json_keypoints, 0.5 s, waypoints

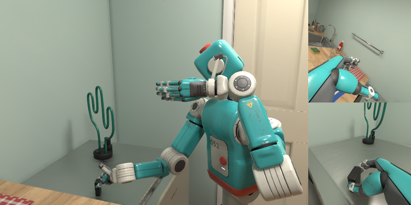R 434 -241 895, 68 -35 -64, -45 -89 0, 26, tips 10 14 82, 16 50 83, 4 50 82, -6 26 42, -14 26 38. L 312 102 1306, 25 -97 -6, -97 -25 -1, 63, tips 10 8 81, 14 -69 82, 3 -70 83, -8 -70 80, -19 -69 68. Camera 627 693 1423, -40 -88 -24, -91 42 -2
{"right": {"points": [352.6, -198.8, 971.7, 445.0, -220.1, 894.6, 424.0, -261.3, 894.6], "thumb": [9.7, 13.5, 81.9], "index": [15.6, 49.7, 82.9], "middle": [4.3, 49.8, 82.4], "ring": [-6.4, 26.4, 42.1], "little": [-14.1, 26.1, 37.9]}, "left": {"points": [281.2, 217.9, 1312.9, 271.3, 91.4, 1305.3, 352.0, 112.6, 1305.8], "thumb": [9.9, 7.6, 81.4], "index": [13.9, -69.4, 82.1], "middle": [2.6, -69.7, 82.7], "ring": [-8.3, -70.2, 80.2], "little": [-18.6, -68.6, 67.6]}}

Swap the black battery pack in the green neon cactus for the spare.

{"right": {"points": [352.7, -198.6, 1001.0, 441.7, -226.6, 923.9, 427.5, -254.4, 923.9], "thumb": [12.5, 36.8, 74.0], "index": [14.1, 36.3, 79.6], "middle": [3.3, 35.8, 78.4], "ring": [-6.4, 26.4, 39.1], "little": [-13.2, 26.1, 35.3]}, "left": {"points": [281.0, 217.9, 1313.1, 271.2, 91.5, 1305.3, 351.8, 112.6, 1305.9]}}
